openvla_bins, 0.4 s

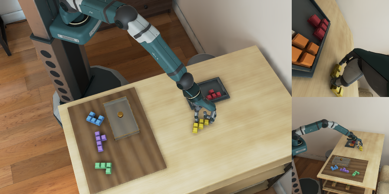R 269 106 1507, -5 80 59, 98 14 -11, 32, tips 14 14 125, 15 79 125, 7 43 70. Base. Camera 1372, -2 -51 -86

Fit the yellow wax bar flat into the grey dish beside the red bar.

128 126 124 128 128 128 85 128 128 128 128 128 128 128 128 129 128 128 128
